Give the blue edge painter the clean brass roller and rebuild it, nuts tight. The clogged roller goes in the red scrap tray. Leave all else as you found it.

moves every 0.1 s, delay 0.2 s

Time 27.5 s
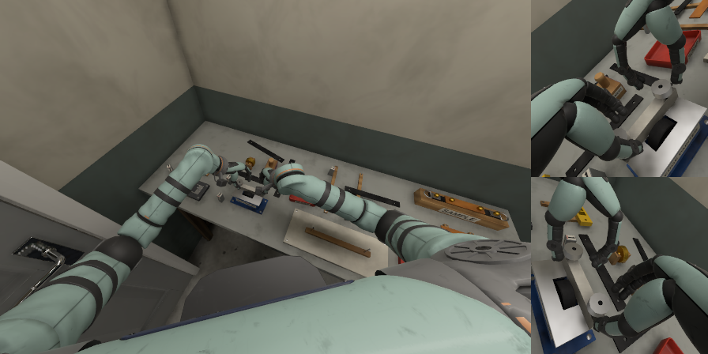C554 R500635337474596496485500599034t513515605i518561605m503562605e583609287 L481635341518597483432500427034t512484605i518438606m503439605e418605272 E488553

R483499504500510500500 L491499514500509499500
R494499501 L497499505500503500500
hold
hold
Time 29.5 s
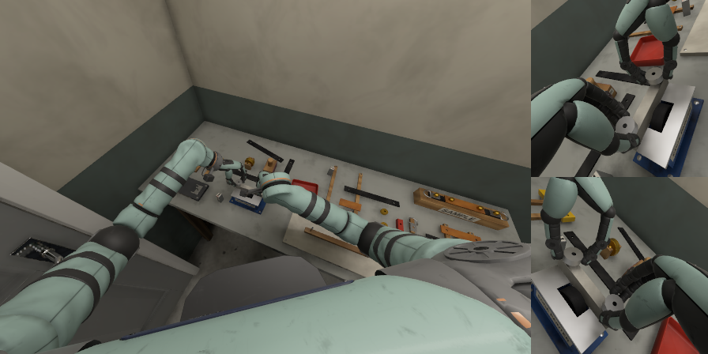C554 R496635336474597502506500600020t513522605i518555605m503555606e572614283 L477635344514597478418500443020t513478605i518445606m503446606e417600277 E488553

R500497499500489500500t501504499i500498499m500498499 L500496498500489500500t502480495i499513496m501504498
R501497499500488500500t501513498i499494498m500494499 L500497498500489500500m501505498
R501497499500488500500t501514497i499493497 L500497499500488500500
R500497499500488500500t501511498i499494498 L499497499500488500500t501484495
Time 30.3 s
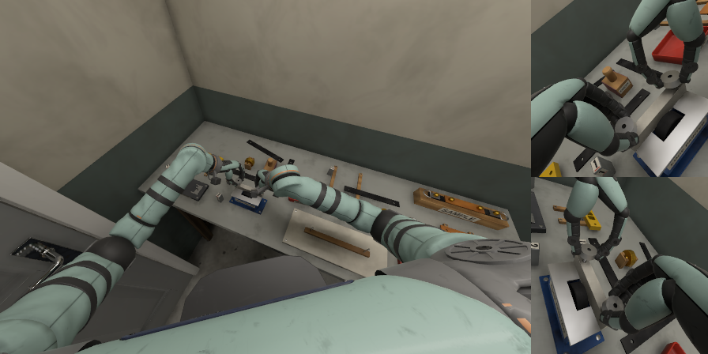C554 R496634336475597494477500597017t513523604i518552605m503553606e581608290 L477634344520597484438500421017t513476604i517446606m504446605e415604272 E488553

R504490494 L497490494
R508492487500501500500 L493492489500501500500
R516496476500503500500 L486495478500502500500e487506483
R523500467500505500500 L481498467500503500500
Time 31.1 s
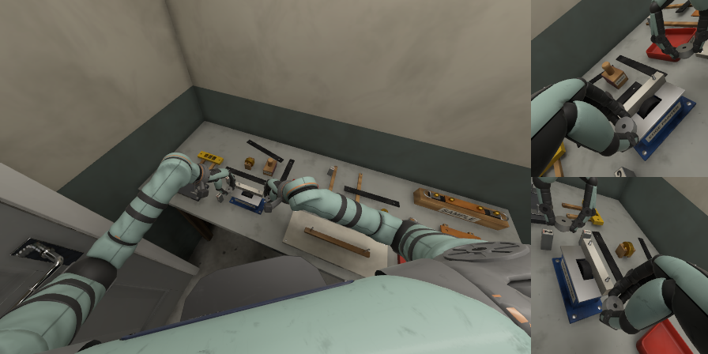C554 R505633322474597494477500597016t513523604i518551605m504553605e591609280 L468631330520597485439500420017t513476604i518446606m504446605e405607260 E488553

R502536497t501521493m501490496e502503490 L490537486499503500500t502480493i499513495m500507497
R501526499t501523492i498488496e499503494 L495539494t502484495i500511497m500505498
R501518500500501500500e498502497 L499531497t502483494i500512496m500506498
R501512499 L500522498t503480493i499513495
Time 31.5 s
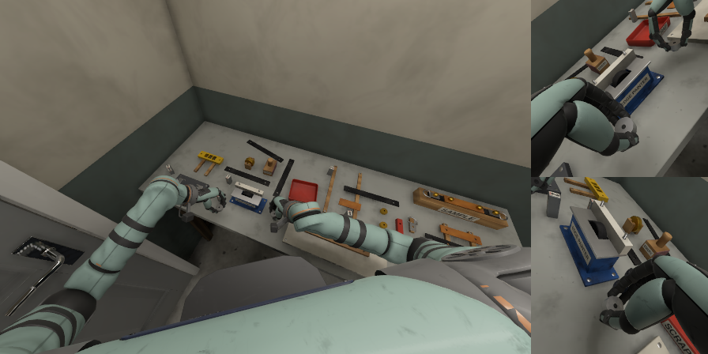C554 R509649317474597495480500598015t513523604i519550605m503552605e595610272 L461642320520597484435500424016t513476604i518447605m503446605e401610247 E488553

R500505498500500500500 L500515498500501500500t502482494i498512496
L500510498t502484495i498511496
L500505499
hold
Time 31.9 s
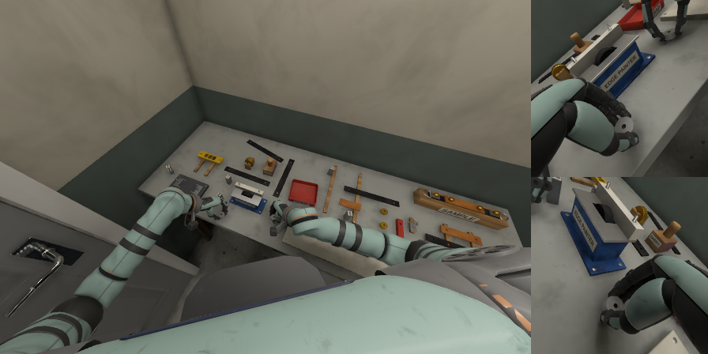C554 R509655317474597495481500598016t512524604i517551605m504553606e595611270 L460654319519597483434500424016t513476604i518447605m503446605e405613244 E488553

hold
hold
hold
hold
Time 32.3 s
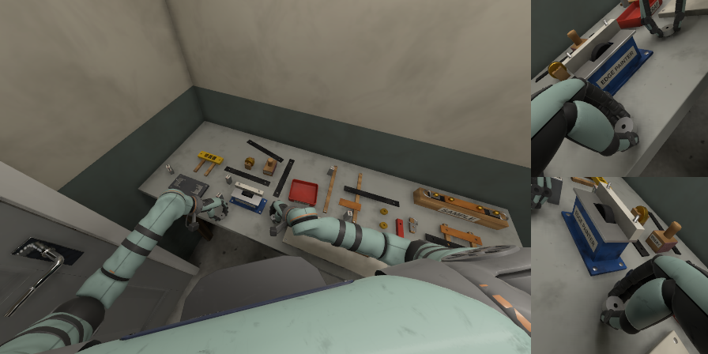C554 R509655317474597495481500598016t512524604i517551605m504553606e595611270 L460655319519597483434500424017t513476604i517447605m503446605e405613244 E488553

L501498499
hold
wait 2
Rt501511497i500493498m500494498 Lt501492498i500506498m501503499
Rt500499500i500499500m500499500 L500499499t499500500i500501500m500501500
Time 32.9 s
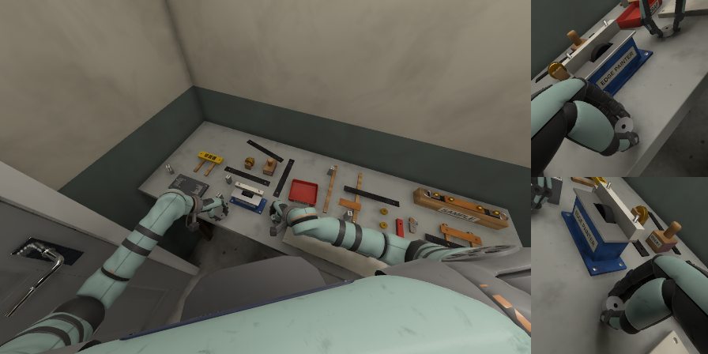C554 R509655317474597495481500598016t512524604i517551605m504553606e595611270 L461655319519597483434500424017t513476604i517447605m503446605e405613244 E488553

Ri500501500m500501500 Lt500501500i500499500m500499500
Rt500499500i500502500m500502500 L500498499t500501500i500498500m500498500
Rt500499500i500502500m500503500 Lt500501500i500498500m500497500
R501498499t500498500i500503500m500503500 L500497500t500502500i500497500m500497500
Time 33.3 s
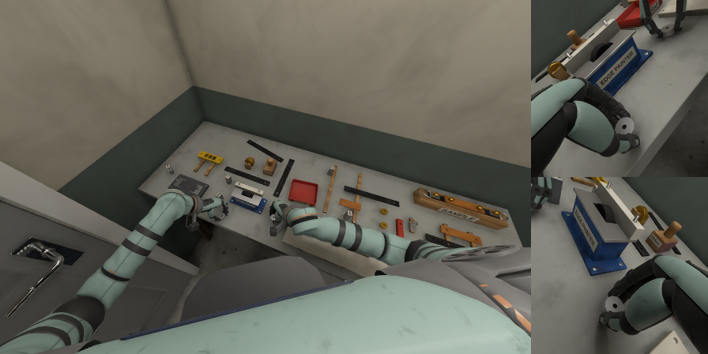C554 R509655317474597495481500598019t512521605i518552606m503554606e595611270 L461655319519597483435500424020t512478605i517445606m503446605e405613244 E488553

R501491500t500495500i500508500m500507500 L501491500t500508500i500491500m500492500
R500483500t500496500i500506500 L501483499t500511500i500488500m500488500
R499474499500502501500t501499500m500503500 L500475500501499500500
R499467500500504503500 L500468501501498501500m501494500e494494506
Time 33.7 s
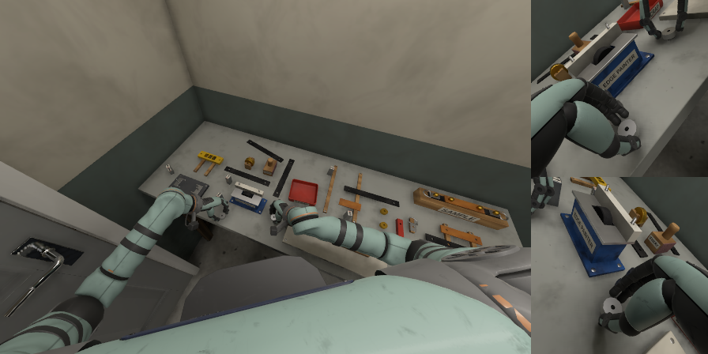C554 R509653317474597495481500598027t512519605i518557606m503559606e595611270 L461653319519597483435500424030t512482605i518440606m503440605e405613244 E488553

R498460502501508506500 L499462507501496502500e494492512
R495458505501511508500 L499461515502494503500e495490520
R490468511501513509500 L498472528502493503500e501491527
R485479517501513510500 L496485540502492504500e508492531
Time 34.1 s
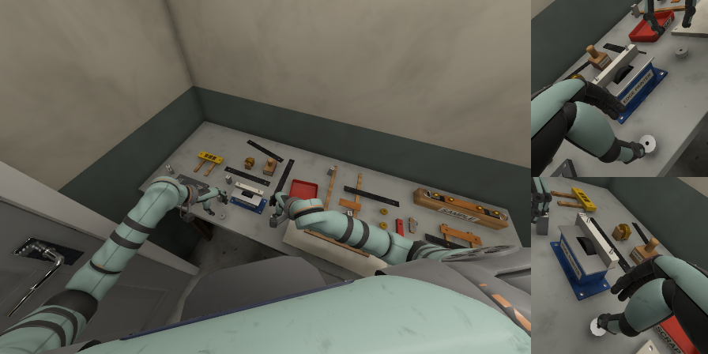C554 R508638318468595498490498599029t513518605i518560606m503560606e594611270 L460639322518597486438500421045t512489605i518432606m503432606e402610248 E488553

R480489521502513510500 L496492542503493504500e512493529
R478496524502514510500 L497495538503493503500
R478499523501514510500e472507504 L497497528503495503500
R480501521502513510500 L498498518502497502500
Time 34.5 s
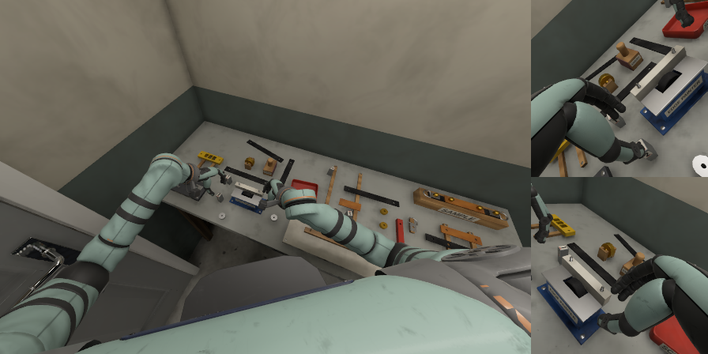C554 R500630327455589508510497599029t513518605i518560606m503560606e584616270 L459633338514599491447499415045t512489605i518432606m504432606e404606260 E488553

R484505516502513510500 L499498508501498501500
R488510511502513510500
R494515506501510508500
R498518502501507505500
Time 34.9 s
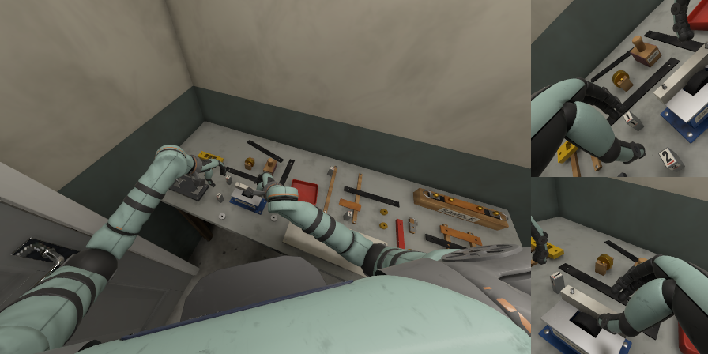C554 R492632336444581519531498595029t513518605i518560606m503560606e573619271 L458633346512599493451499413045t512489605i518432606m504432606e407604266 E488553

R499517500501504503500e501501497
R500514499
R501508500
hold
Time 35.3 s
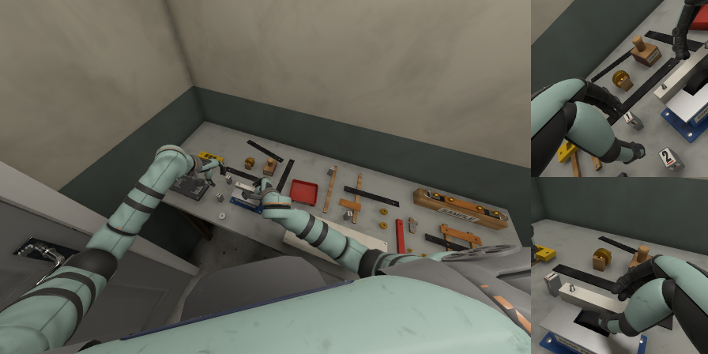C554 R491641338441576526540500592029t513518605i518560606m503560606e571621268 L458632346512599493451500413045t512489605i518432606m504432606e407604266 E488553

R501499499
hold
Rt499504500i500496500m500496500 Lt500502500i500498500m500498500
Rt500509500i500490500m500490500 L501498499t500508500i500493500m500493500
R501498499t500505499i500495499m500497499 Lt500510500i500490500m500490500
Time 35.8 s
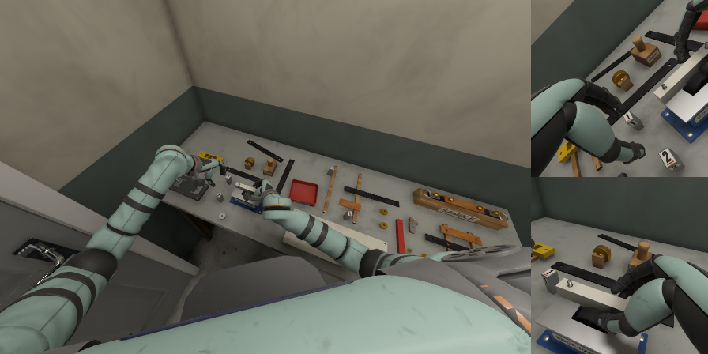C554 R491641338441576526540500592029t513518605i518560606m503560606e571621267 L458632346512599493451500413045t512489605i518432606m504432606e407604266 E488553

Rt501512497i500492498m500495498
Rt502520493i499487495m500493497
Rt502526490i499483494m500490497 L500499499
Rt502523491i499484494
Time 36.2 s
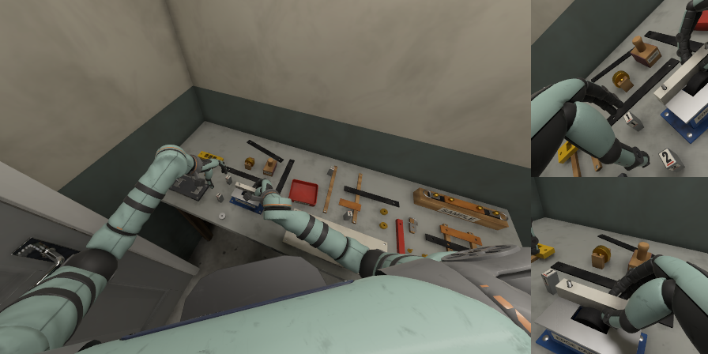C554 R491641338441577526540500592014t513527603i518552605m503554605e571621267 L458632346512599493451500413063t512498605i518422606m504423606e407604266 E488553

hold
Ri500484493
hold
Rt502523490
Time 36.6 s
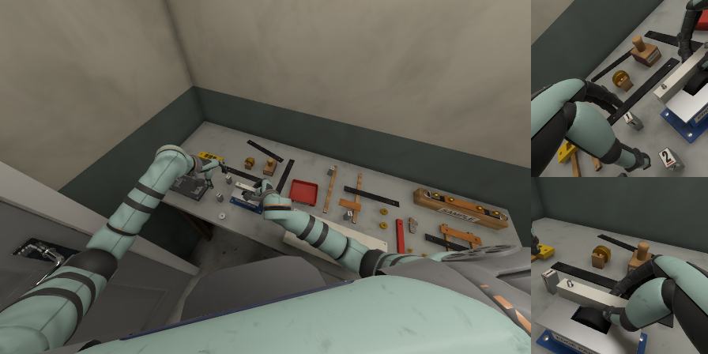C554 R491641338441577526540500592011t513528604i517551605m503552605e571621267 L458632346512599493451500413065t512500605i518422606m504422606e407604266 E488553

R500498499501500502500
R501495499501500504500
R501491498502500504500
R501487498502500504500
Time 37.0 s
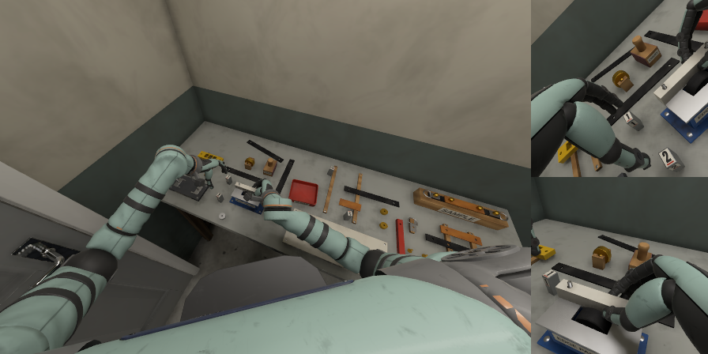C554 R491641338440575526540500592010t513528604i518551605m503552605e571621267 L458632346512599493451500413065t512500605i518422606m504422606e407604266 E488553

R501485499501500503500
R500484500
R500484500
R500485498e499500503
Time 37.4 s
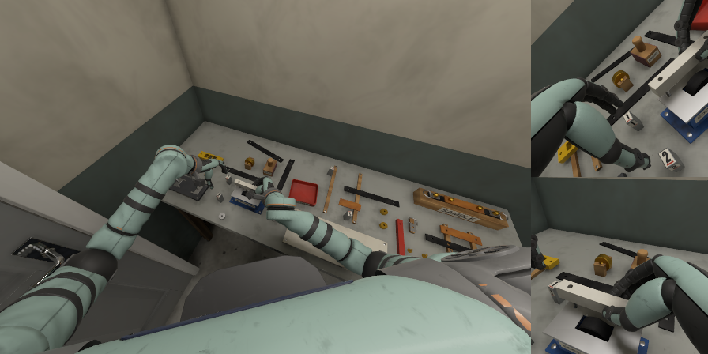C554 R491636338436572528540500592010t513528604i518551605m503552605e572621266 L458632346512599493451500413065t512500605i518422606m504422606e407604266 E488553

R500486494e499500501
R499489489 L502498499
R497494476500500499500 L508497496501499501500
R494499463499500498500 L516497493
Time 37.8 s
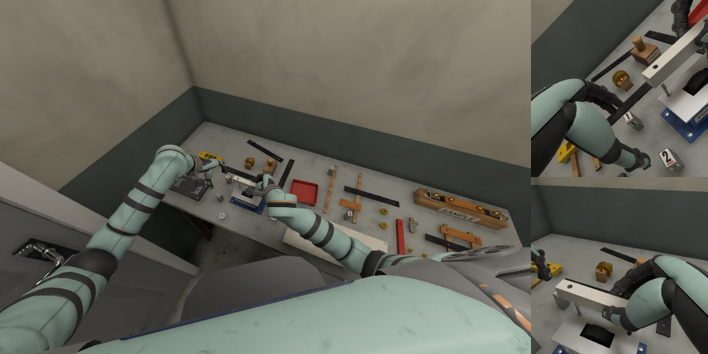C554 R491630336436572528540500592010t513528604i518551605m503552605e571621267 L458632346512599493451500413065t512500605i518422606m504422606e407604266 E488553

R494501455499500497500e495506471 L527496489502498502500
R494504454499500497500e497504472 L536495485503496503500
R495516461499500498500e502502476 L543496483503496504500
R496529471499500498500t503523490m501492496e506500482 L544499483503496504500
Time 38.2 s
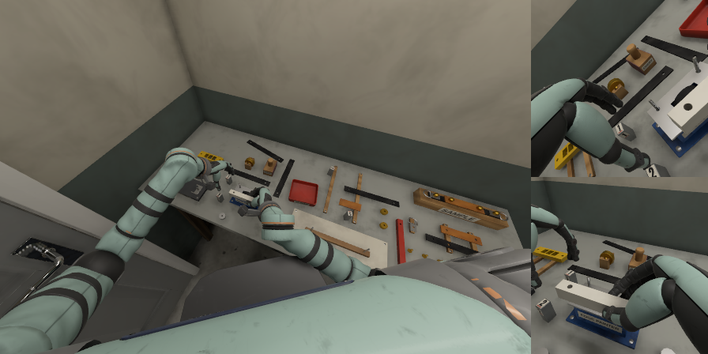C554 R488630320439574527540500592010t513528604i518551605m503552605e569623257 L467631342510599496454501411065t512500605i518422606m504422606e411606266 E488553

R498537483e508499492 L534509488502496504500
R499539492499499499500e508498499 L522519492502497503500
R500532497e506499502 L510522496
R500522499e503499503 L502520498
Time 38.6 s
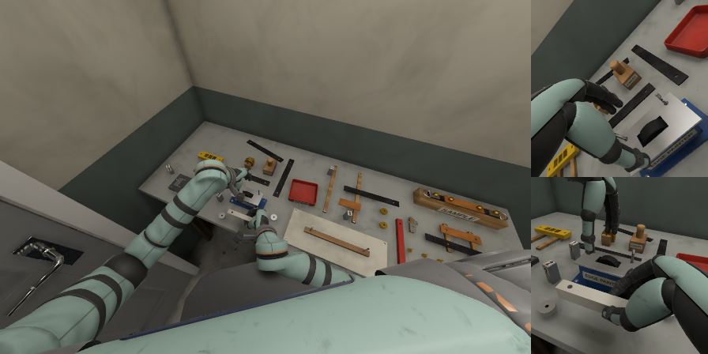C554 R486644310441576526540500592010t513528604i518551605m504552605e570623249 L483634337504600500459501409065t512500605i518422606m504422606e421611266 E488553

R500516499e502499503 L499517499
R500510498e501499502 L499513499
R500505498 L500507499
hold
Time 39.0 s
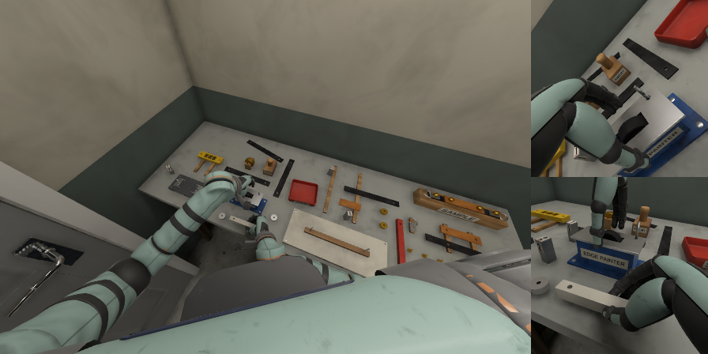C554 R487654309441577525539500592010t513528604i518551605m504552605e573623250 L485643336503600501460502408065t512500605i518422606m504422606e423613262 E488553

R501498500
hold
hold
hold
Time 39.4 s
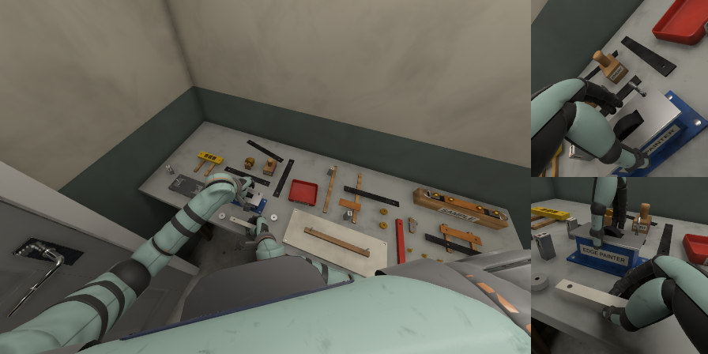C554 R486655309441577525539500592010t513528604i518551605m504552605e573623250 L485645336503600501460502408065t512500605i518422606m504422606e423613262 E488553

R500499499t502512496i499492497m500496498 Lt500496500i500504500m500505500
Rt499500500i500499500m500499500 L500499498500499500500t500490500i500509500
Rt500499500i500501500m500501500 Li500509500
Rt500499500i500502500m500502500 L500498499t500497500i500503500m500505500
Rt500499500i500502500m500503500 Lt500503500i500498500m500505500
Rt500498500i500503500m500503500 Lt501497500i500501500m500501500
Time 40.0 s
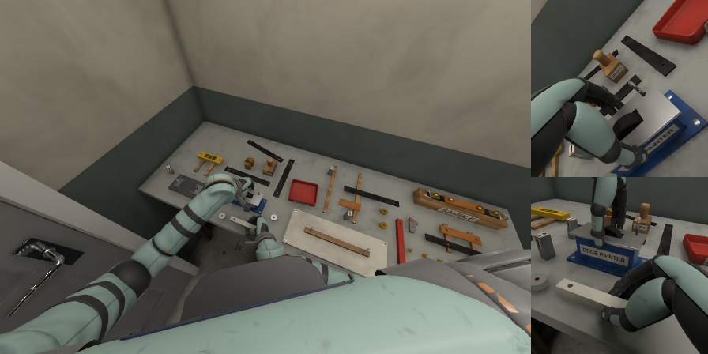C554 R486655309441576525539500592013t513526604i518552605m504552605e573623250 L485645336503600501461502408054t512494605i518428606m504426606e423613262 E488553

Rt500493500i500506500m500507500 Lt501489499i500506499m500502499
R500498499m500508501 Lt501482498i500511499m500504499
Rt500495500m500508501 Lt501483498i500511499m500506499
Rm500503500 Lt501482498i500513499m500509499
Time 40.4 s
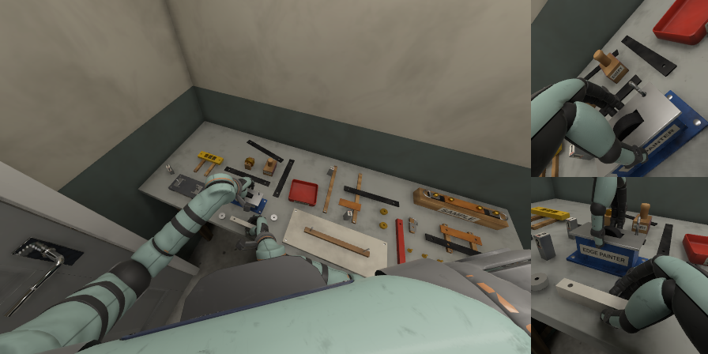C554 R487655309441577525539500592019t513524604i518555605m504555604e573623250 L484645336503600501461502408053t513493605i518428606m504428606e423613262 E488553

L500497499
Rm500499500 L500495500
Rm500498500 L500490500t500482498
L500486499
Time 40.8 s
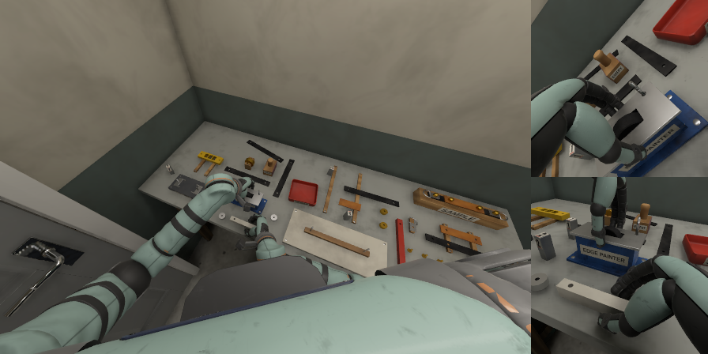C554 R486655309441577525539500592029t513519604i518559605m504561605e573623250 L484644336503600501461502408051t513492605i518429605m504428605e423613262 E488553

L500484498
L500484499
L500484499
R500497499 L500484499
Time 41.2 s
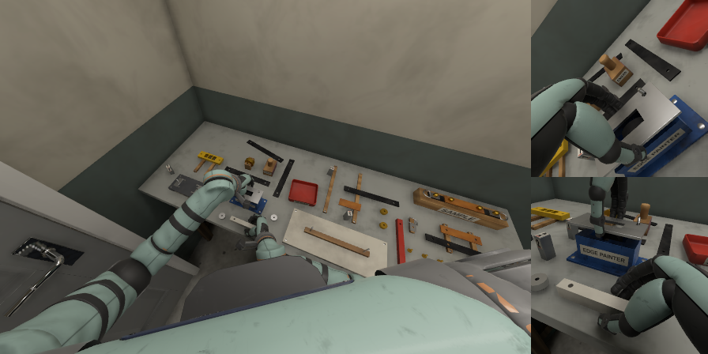C554 R486655309441577525539500592028t513519604i518559605m504560605e573623250 L484640336503600501461502408051t513492605i518429605m504429605e423613263 E488553

R500490499 L496486500500499499500
R500481499500500499500 L489489501499497496500
R499469500499500497500e491502498 L478493503498495492500
R498459503498501494500e481503498 L467496504497493489500
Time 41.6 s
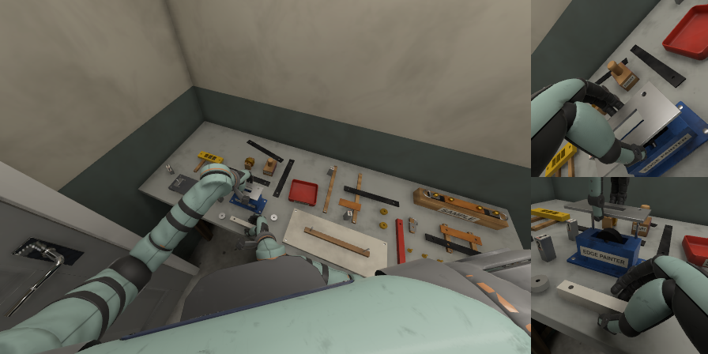C554 R486653309441577525539500592028t513519604i518559605m504560605e572623249 L484634336504600501461502408051t513492605i518429605m504429605e423612264 E488553

R497454509496501490500e465504499 L461498505497491487500
R496455515494500486500e451502504 L459498506497490486500
R496468526493500484500e448499517 L459498506496490486500
R495483535493500483500e456494534 L460498506496490486500
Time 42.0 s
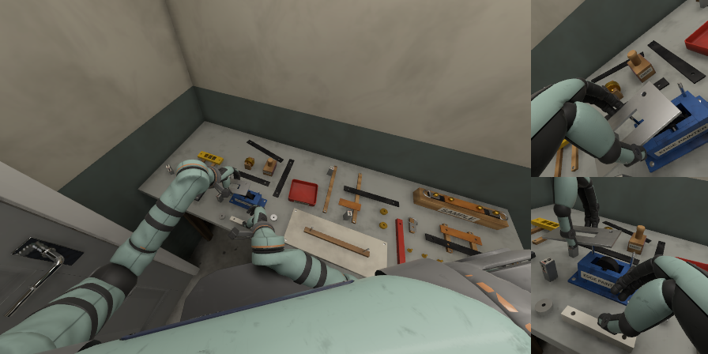C554 R486637311448583522540500592028t513519604i518559605m504560605e564624249 L471632338520598498471503404051t512492605i518429605m504429605e415612260 E488553

R495493540493500482500e465490546 L463499506497490487500
R495499540493500482500e473486548 L467499505497491488500
R496506532494500483500e480485540 L475499503498494491500
R498513521495500485500e487487531 L484498502499496495500
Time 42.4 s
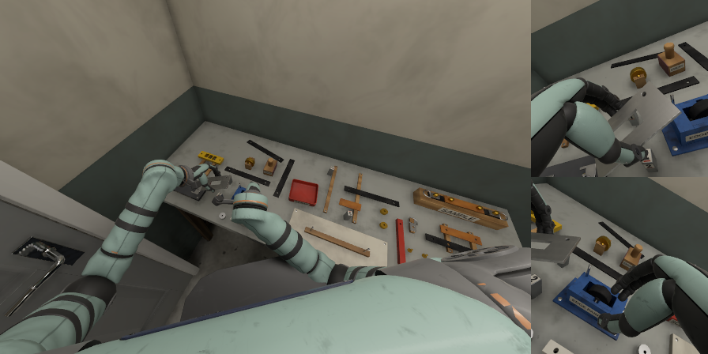C554 R485629325471595512539501592028t513519604i518559605m504560605e545622262 L455631341541591497487502401051t512492605i518429605m504429605e407611254 E488553

R500519511496500490500e498492523 L493497500499497498500
R501522504498500494500e507496517
R502520500e511497514
R502517499e510498509
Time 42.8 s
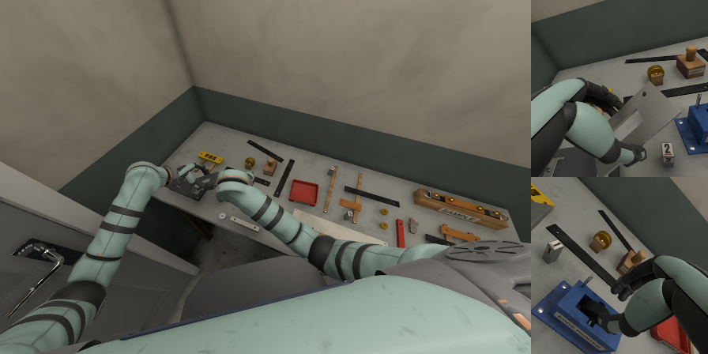C554 R484637336494600502539500592028t513519604i518559605m504560605e540616278 L446631342550587497495500400051t512492605i518429605m504429605e405610251 E488553

R501509499e505499504
L501499499
R501499499
hold
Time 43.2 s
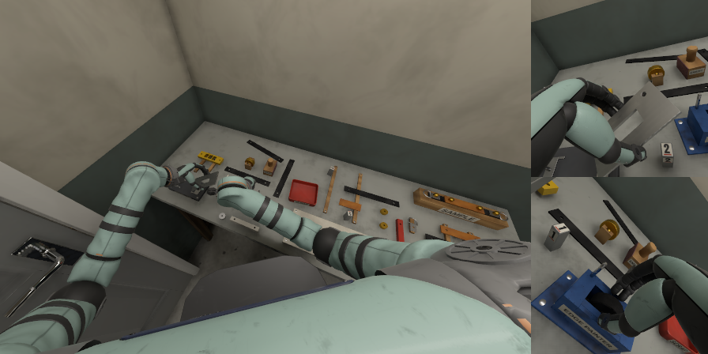C554 R484643336496600502539500592028t513519604i518559605m504560605e543616280 L446631343550587497495500400051t512492605i518429605m504429605e404610251 E488553

hold
hold
R502498499 L502499499
L503499499
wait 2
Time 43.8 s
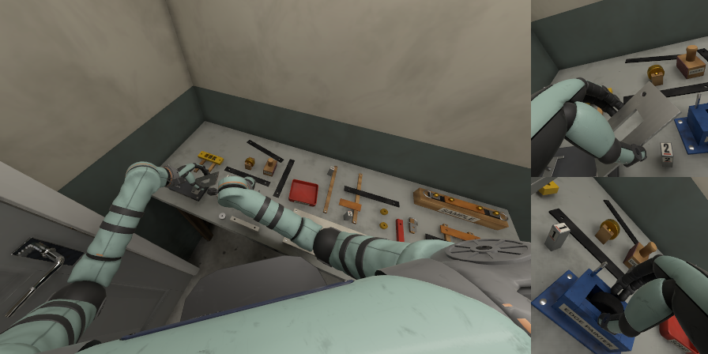C554 R485643336495600502539500592028t513519604i518559605m504560605e543616280 L447632342550587497495500400051t512492605i518429605m504429605e405610251 E488553

hold
Rt500504500i500496500m500496500
R501498499
Rm500496500
Rt500503500i500496500m500496500
R501499500t500503500i500496500m500496500
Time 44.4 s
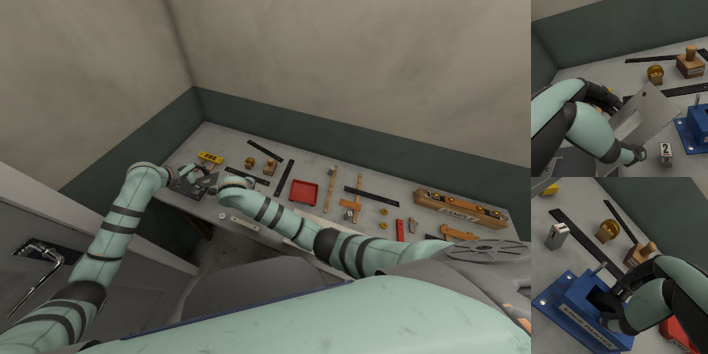C554 R485643336495600502539500592023t513521604i518557605m504557605e543616280 L447632342550587497495500400051t512492605i518429605m504429605e405610251 E488553

Rt500503500i500496500m500496500
Rt500503500i500496500m500496500
Rt500503500i500496500m500496500
Rt499500500i499500500m499500500
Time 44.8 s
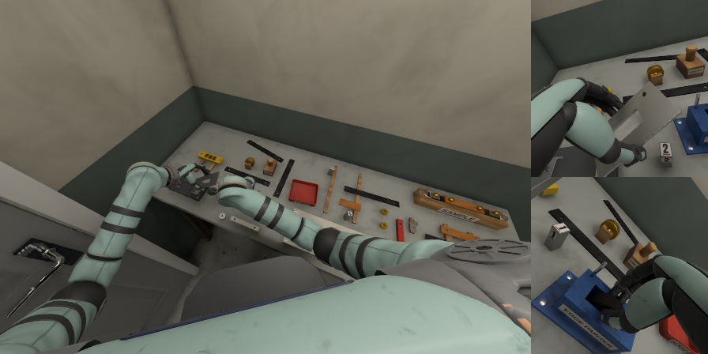C554 R485643336495600502539500592016t513524604i518553605m504553605e543616280 L447632342550587497495500400051t512492605i518429605m504429605e405610251 E488553

R501499498t501514496i499491497m500496498
Rt503529487i499482491m500491495
R501498499t505537478i499474486m501486493
R501494499t505535479
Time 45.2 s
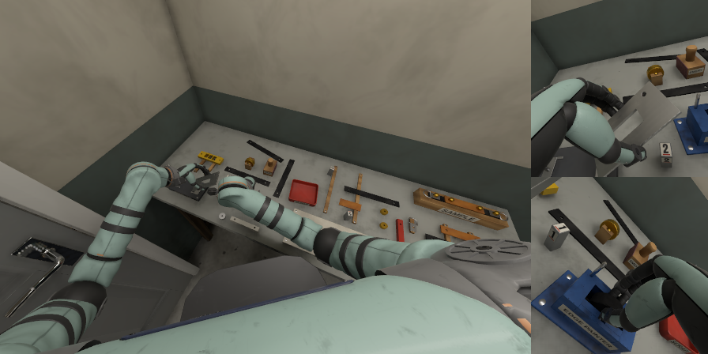C554 R485643336495600502539500592012t513527604i517551605m503551605e543616280 L447632342550587497495500400051t512492605i518429605m504429605e405610251 E488553

R501488499t505536479m501486493e499498504
R501480499i498474486e498496507
R502474499501501501500e498496508 Lt502482498i499513499
R505471499503503505500e502498505
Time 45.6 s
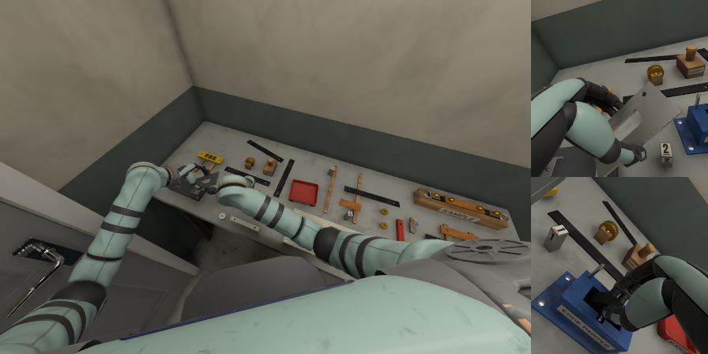C554 R485639335495600502539500592010t513528604i518550605m504551605e543615281 L447632342550587497495500400051t512492605i518429605m504429605e405610251 E488553

R510470499505504509500e508502500
R518474499507506512500
R527482501509507513500
R539490503509507513500e545506494
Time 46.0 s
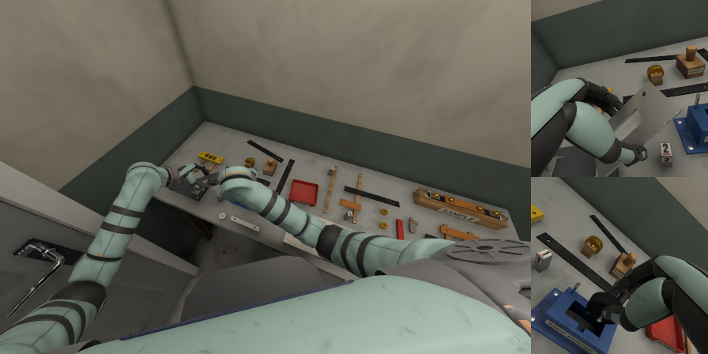C554 R487629336486599508544499590010t513528604i518550605m505551605e545615282 L447632342550587497495500400051t513492605i517429605m503429605e405610251 E488553

R550495504508507512500e555505490
R555498504508506511500
R556499504508506511500
R555499504507506511500e565488483 Lt500481498
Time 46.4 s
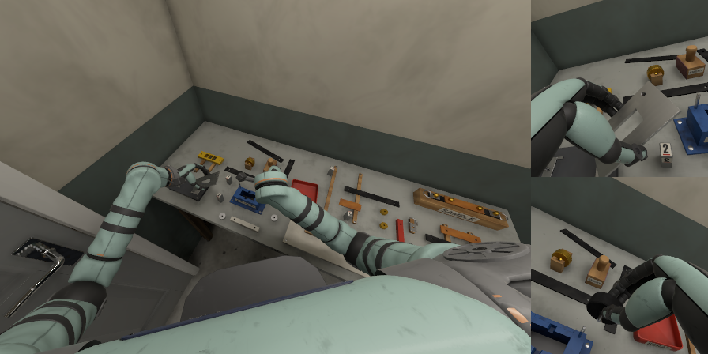C554 R505625338469592524554497584010t513528604i518550605m505551605e563618278 L447632342550587497495500400051t513492605i517429605m503429605e405610251 E488553

R554500503507506511500e564481482
R553504504508506511500e561476477
R549509503508506512500e552475472
R537519502509507512500e535482471
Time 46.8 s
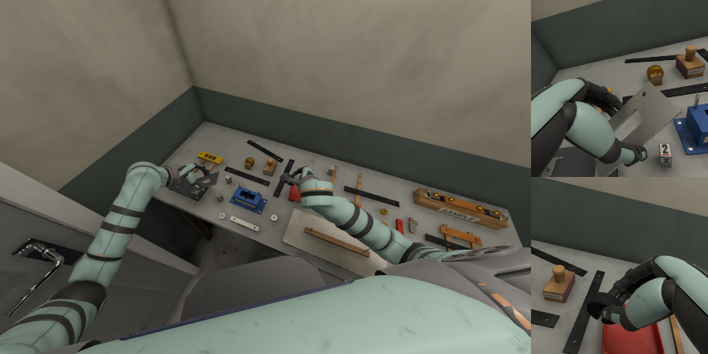C554 R529625340456582537561497579010t513528604i518550605m505551605e591613270 L447631342550587497495500400051t513492605i517429605m503429605e404610251 E488553

R524528500508507512500e516492473
R512526499506505509500
R505518498504503506500
R501509498e495506489
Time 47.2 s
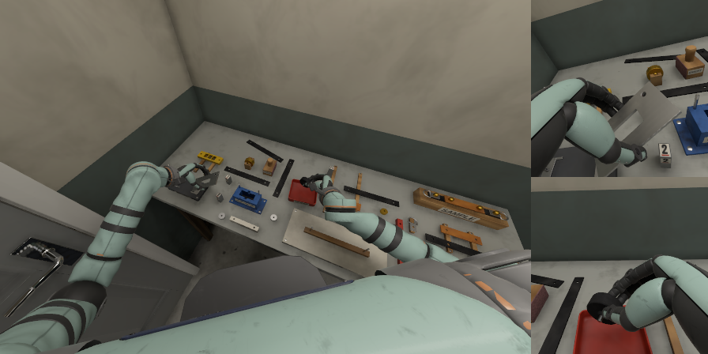C554 R543635342447568551569500572010t513528604i518550605m505551605e607605257 L447631343549587497495500400051t513492605i517429605m503429605e404610251 E488553

Re496504494
R500499499501500500500
hold
Rt507536479i498475487m499485493
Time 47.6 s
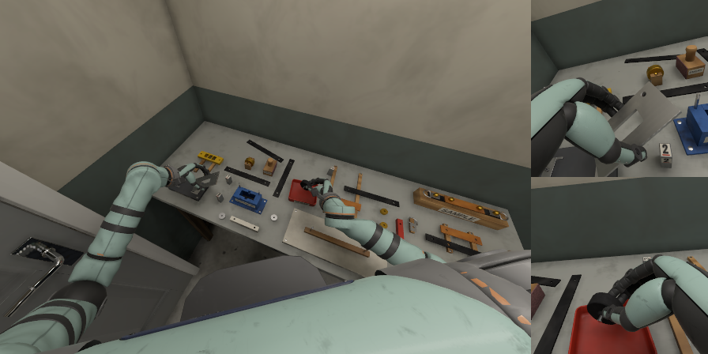C554 R544639342446564554570500571010t513528604i518550605m505551605e606607252 L447631343550587497495500400051t513492605i517429605m503429605e404610251 E488553

hold
hold
R499497499
R498497499i499474486m503489495
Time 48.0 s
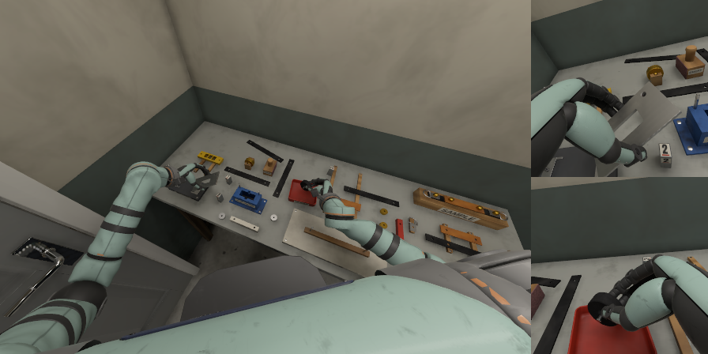C554 R544639342446564554570500571009t514528604i517550605m501549604e606607252 L447631343549587497495500400051t513492605i517429605m503429605e404610251 E488553

hold
Lt500481497i500512499m501507499
Rt502536478m501489494
hold
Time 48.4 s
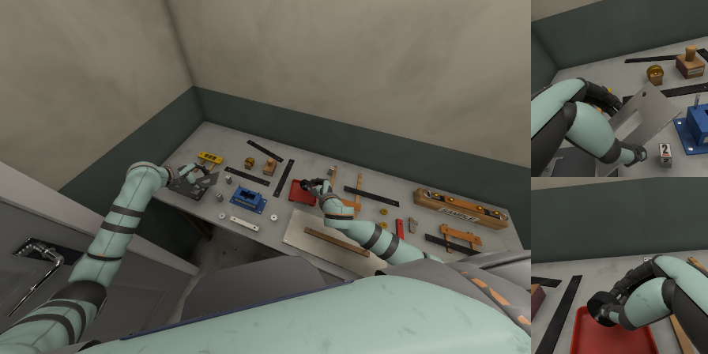C554 R543639342446564554570500571009t516528604i518550605m503549605e606607252 L447631343549587497495500400051t513492605i517429605m503429605e404610251 E488553

R500502499t501531483i499478489m501491495
R500508499t500527487i499481491m501492496
R500513498t499524489i499482492m501493496e492507492
R500517498t499522491i501484494m500494497e489509490
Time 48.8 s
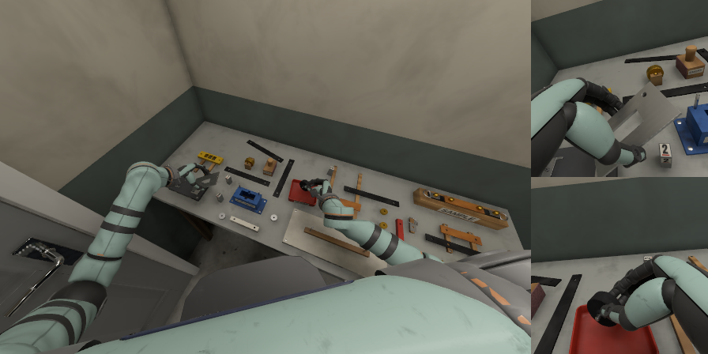C554 R543640342446564554570500571009t515528604i517551605m504549605e606607252 L447631343549587497495500400051t512492604i518429605m504429605e404610251 E488553

R500515498t499520492
R500511498t499519492m500495498
R500506499t499519493i501486494
R500502499t500518493i500487495
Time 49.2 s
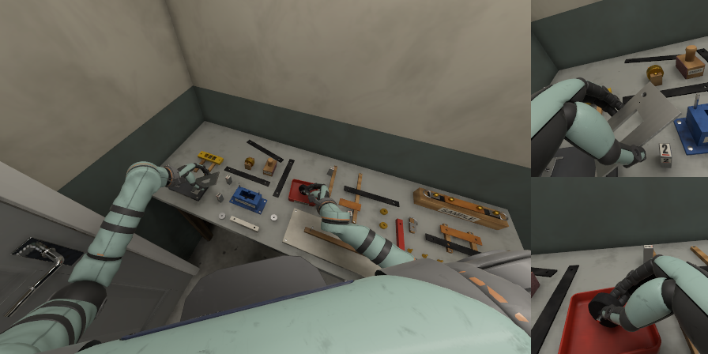C554 R543648341446564554570500571010t513527604i517550605m503550605e602610249 L447631343549587497495500400051t512492604i518429605m504429605e404610251 E488553

hold
Ri500488495
Rt502518494
R500499499t501509497i500494498m500497499 Lt502481498i499512499
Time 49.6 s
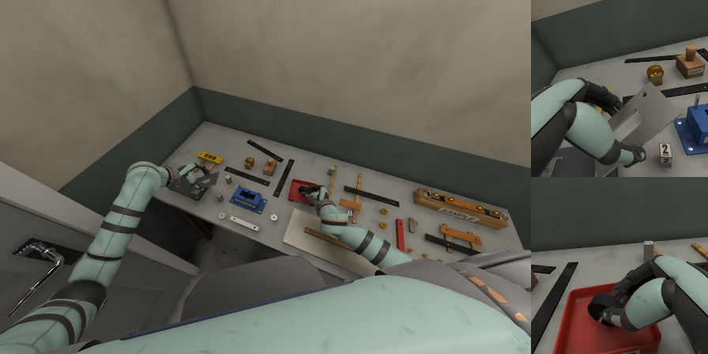C554 R543649341446564554570500571011t512527604i517550605m503551605e602610249 L447631343550587497495500400051t512492604i518429605m504429605e404610251 E488553

Rt500501500i499500500m500499500
Rt500499500i499501500m500501500
Rt500499500i500502500m500502500
Rt500498500i500502500m500503500
